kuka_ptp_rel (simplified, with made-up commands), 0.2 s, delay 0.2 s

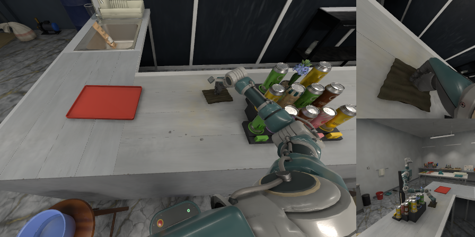R joints 28 54 -23 79 42 -59 25, 602 -449 18, 1 0 -100, 95 -30 1, 0, tips 15 49 122, 24 46 124, 4 43 123, -10 43 56, -22 42 51. Torso joints 780. Base. Head -20 54. Camera 121 -30 592, 55 -20 -81, -34 -94 0

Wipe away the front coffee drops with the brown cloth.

PTP_REL {A1 -3.61, A2 -0.15, A3 0.01, A4 8.42, A5 -4.09, A6 -3.72, A7 6.77}
GRIP(0.2)
